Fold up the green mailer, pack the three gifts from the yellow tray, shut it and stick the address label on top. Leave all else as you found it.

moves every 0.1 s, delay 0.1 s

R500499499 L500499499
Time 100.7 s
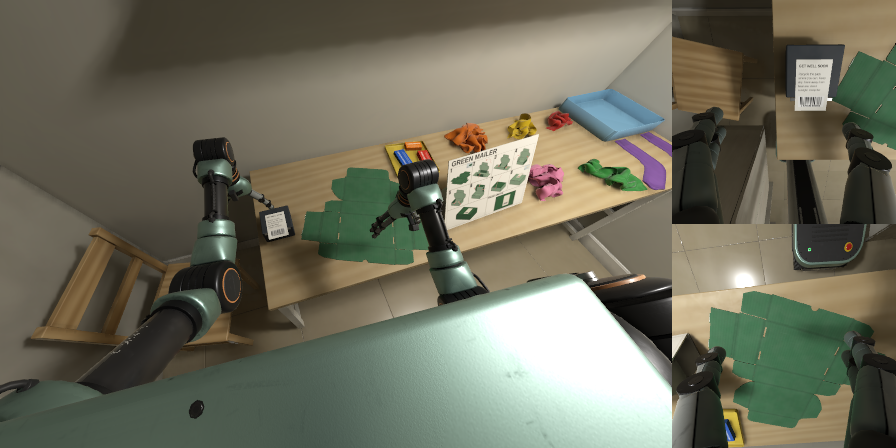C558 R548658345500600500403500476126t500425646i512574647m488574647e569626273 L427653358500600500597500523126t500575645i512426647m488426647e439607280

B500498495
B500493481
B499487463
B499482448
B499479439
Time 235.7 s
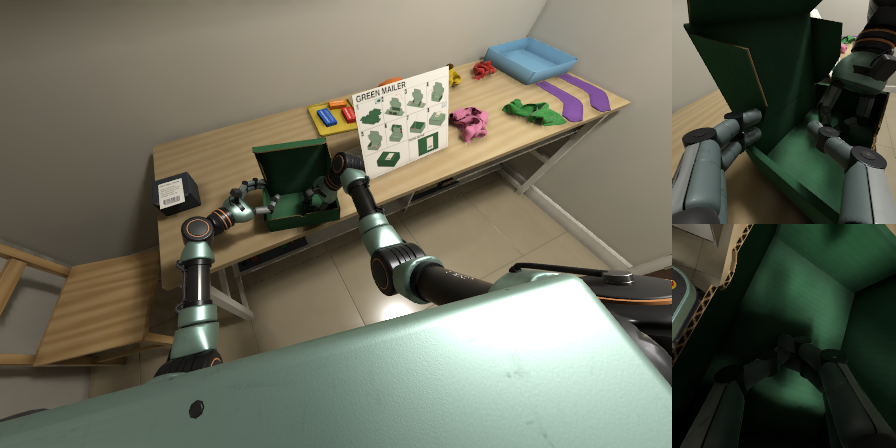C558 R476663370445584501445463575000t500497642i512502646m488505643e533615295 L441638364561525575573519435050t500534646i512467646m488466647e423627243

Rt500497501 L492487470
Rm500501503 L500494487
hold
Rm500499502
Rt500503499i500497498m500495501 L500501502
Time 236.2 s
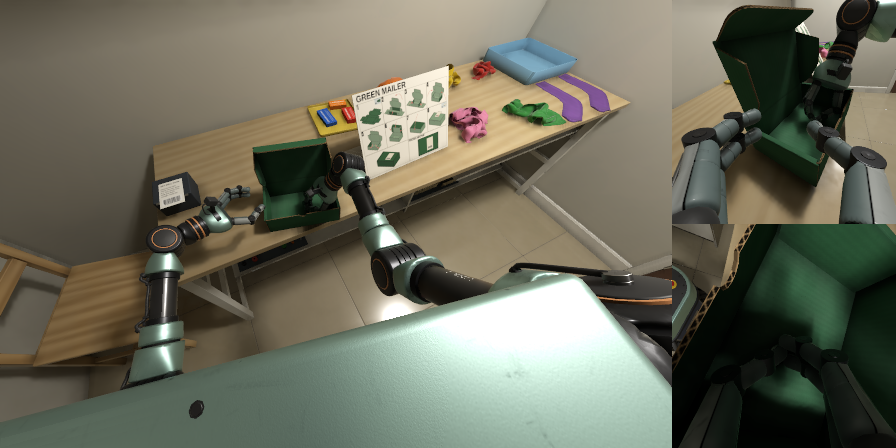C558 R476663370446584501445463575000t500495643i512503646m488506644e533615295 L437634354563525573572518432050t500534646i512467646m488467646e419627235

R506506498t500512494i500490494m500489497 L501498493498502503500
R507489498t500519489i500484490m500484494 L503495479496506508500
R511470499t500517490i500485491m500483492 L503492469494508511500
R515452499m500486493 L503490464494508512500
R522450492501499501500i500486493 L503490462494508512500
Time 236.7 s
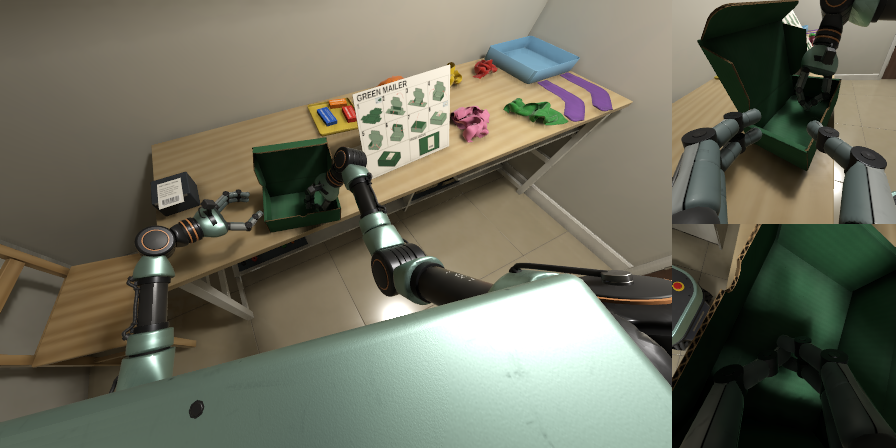C559 R480655368447585499444466576000t500499641i512501644m488502644e534615293 L438632343565537566563521426050t500534646i512467646m488467646e413625226

R527455486503498501500t500515492m500486494 L502491463494508512500
R533462478504497500500t500512494i500489494m500489495 L501494473495506509500
R537468472506495500500t500503499i500497498m500496499
R539473468507494501500t500487503i500513502m500511502 L501500498
R540473467507494501500t500480503i500518502m500519502
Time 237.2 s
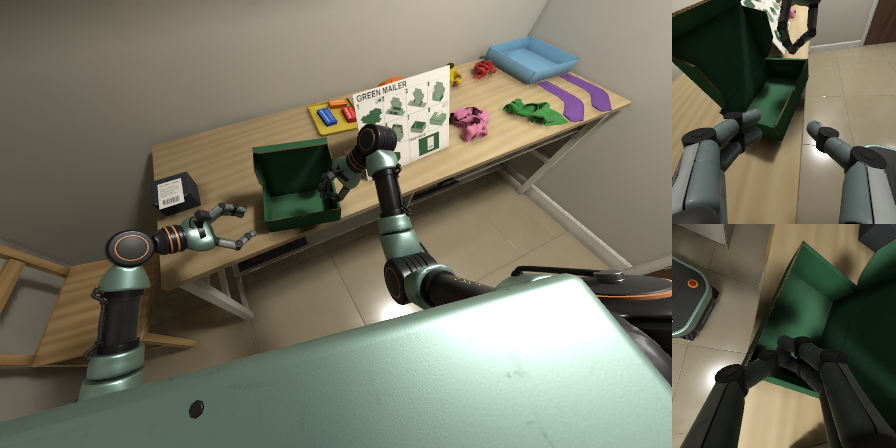C558 R494635360446584503442460571000t500498642i512501645m488502645e542620289 L439629331564552557553524418050t500534646i512467646m488467646e407623222

R530480474505495500500t500480502i500516501m500519501
R514491486502497500500t500486501i500514501m500514501
Rm500507500
R499500500i500505500
Rm500501500
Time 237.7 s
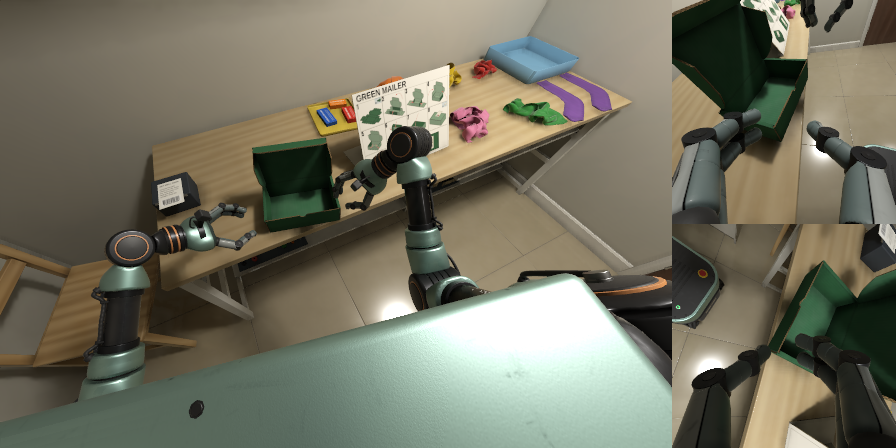C558 R505627350446584506437455564030t500476645i512522647m488523647e554624284 L439629331564552556553524418050t500534646i512467646m488467646e407623222

Rt500501500m500499500
Rm500499500
R502499498 L501498497
R502498498 L501497496
R502498498 L501497496
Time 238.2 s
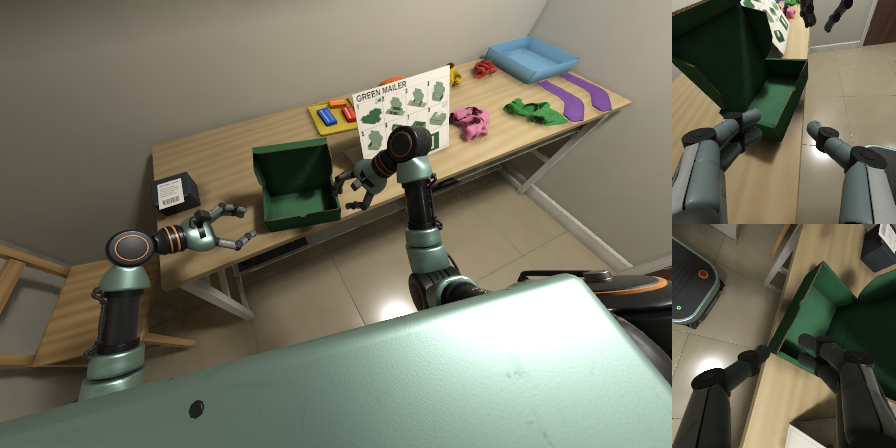C558 R505627350446584505437455564030t500476645i512523647m488523647e554624284 L439629330564552556553524418050t500534646i512467646m488467646e407623222

L501498498
hold
hold
L498502503507495506500
L494504506513491512500
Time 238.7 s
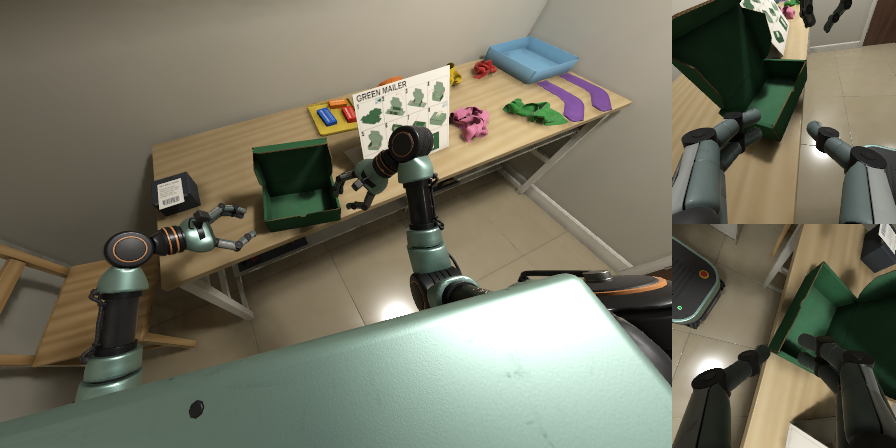C558 R506626350446584505437455564030t500476645i512523647m488523647e555624284 L439629330564552557553525419050t500534646i512467646m488467646e407623220

L490503506517488516500
L486500506519486519500
L483495504521486521500
L483490501520487522500
L482484496519487524500
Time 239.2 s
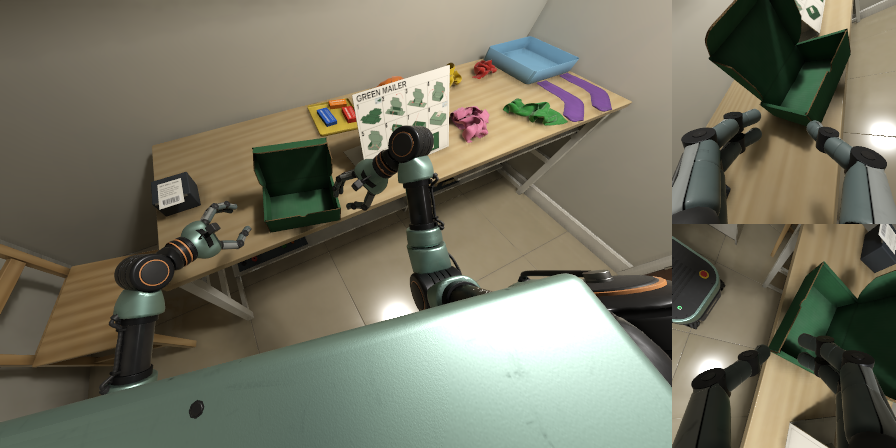C558 R506627350446584505437455564030t500476645i512523647m488523647e555624284 L431628334531543585553566447050t500534646i512467646m488467646e419625207

L483479492519488524500
L484475488518489525500
L485472485517489525500
L487468482517489526500
L490466480516490526500
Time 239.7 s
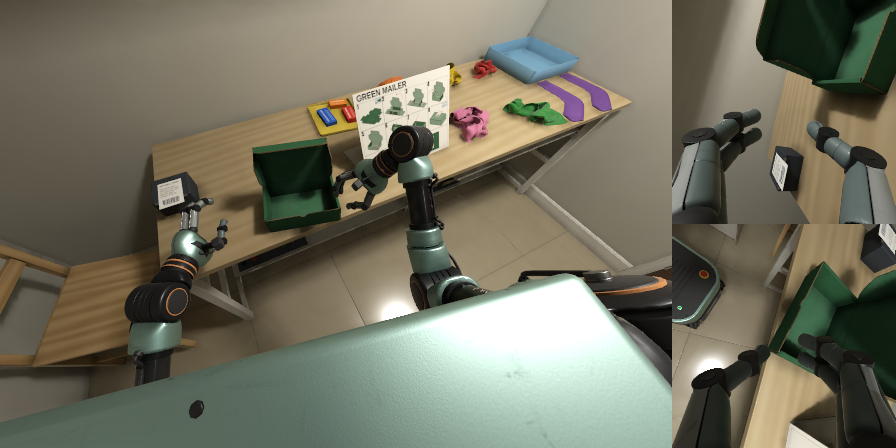C558 R506627350446584505437455564030t500476645i512523647m488523647e555624284 L421615329497518598522596483050t500534646i512467646m488467646e432624193

L494468481513492524500
L496472483510493520500
L498484490506496511500
L500494496
hold
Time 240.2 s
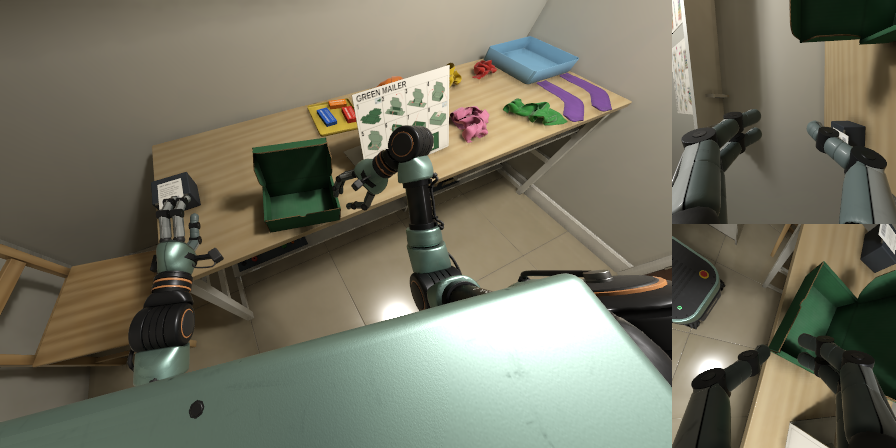C558 R506627350446584505437455564030t500476645i512523647m488523647e554624284 L418602322483496599489599502050t500534646i512467646m488467646e439621187

L500500499500500500500
hold
hold
hold
hold
L499500500
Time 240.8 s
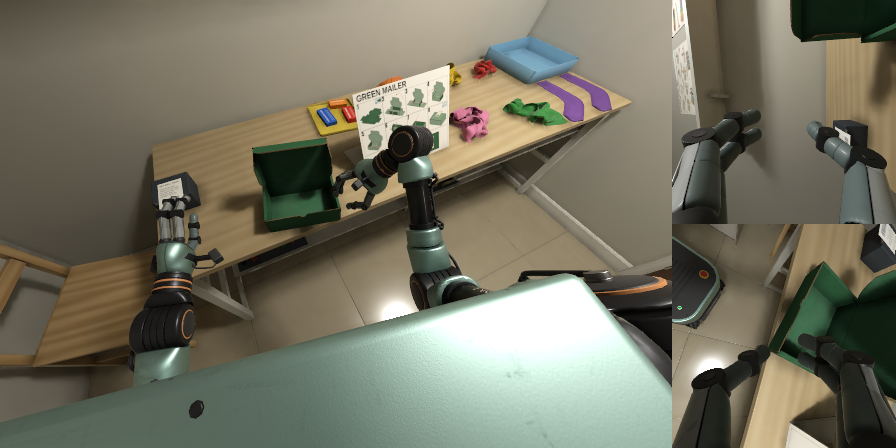C558 R506627350446584505437455564030t500476645i512523647m488523647e554624284 L418602322483496599489599502050t500534646i512467646m488467646e439621187

hold
hold
hold
R500498499 L500498499
R500494499e500495499 L500494499e501495500
R500488499e500489499 L500488499e501488500
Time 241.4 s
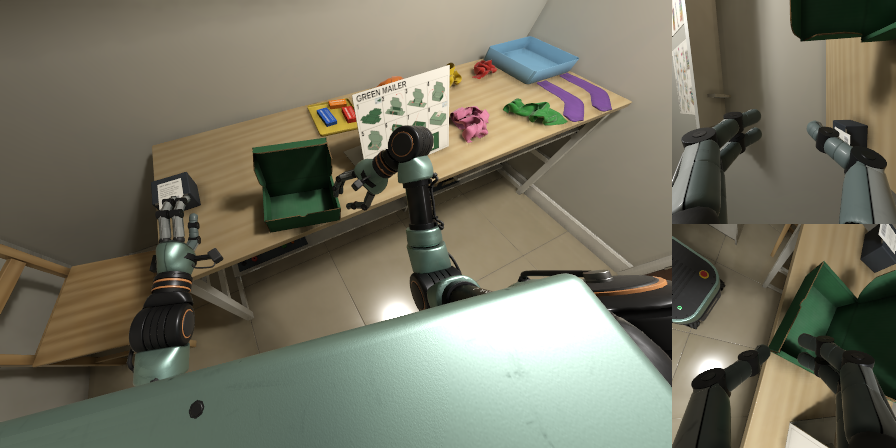C558 R506626350446584505437455564030t500476645i512523647m488523647e554623284 L418602322483496599489599502050t500534646i512467646m488467646e438621187

R501483499e500483499 L500483499e501482500
R501478499e500480500 L500478498e500480500
R500473499e500478502 L501473498e499479501
R500474499e499479502 L500475499e499480501
R500475499e500478501 L500475500e499480502
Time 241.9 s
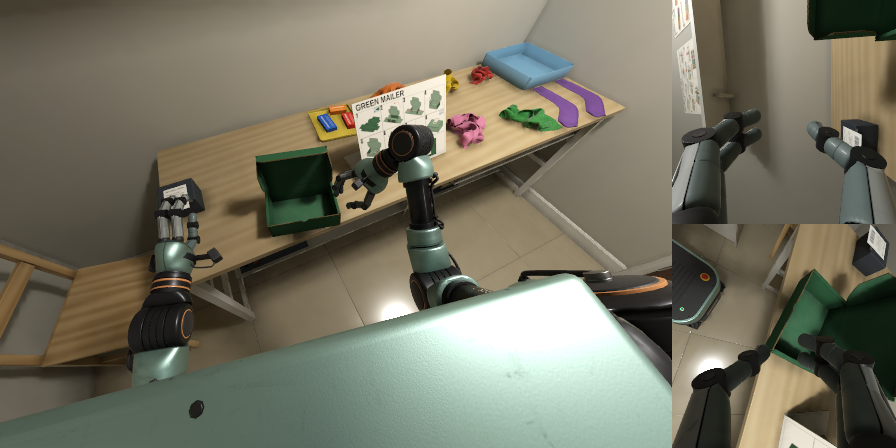C558 R506625350446584506437455564030t500476645i512523647m488523647e554622285 L418601322483496599489599502050t500534646i512467646m488467646e438620187

R500478499e500479500 L500478499e500479501
R500478499e500479500 L500478499e500479500
R501478499e500479500 L500477499e500479500
R501478499e500479500 L500478499e500480501
R500479499e500479499 L501479499e501479500
